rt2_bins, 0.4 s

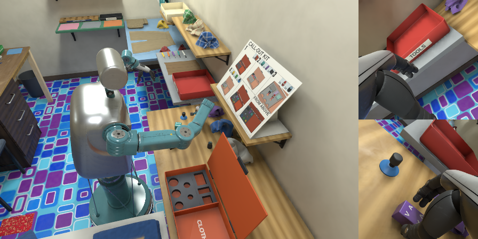R 618 37 38, 0 0 -100, 22 97 0, 46, tips 15 16 124, 21 77 125, 4 78 125. L 371 429 156, 0 0 -100, -100 0 0, 96, tips 15 12 123, 21 -106 124, 4 -106 125. Base. Camera 129 -948 1012, 25 70 -66, 94 -34 0

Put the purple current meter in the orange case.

0 129 128 126 128 128 128 134 128 128 128 128 128 128 128 128 128 128 128 128 128 128 128 0 128 128 128 128 128 128 128 128 128 128 128 128
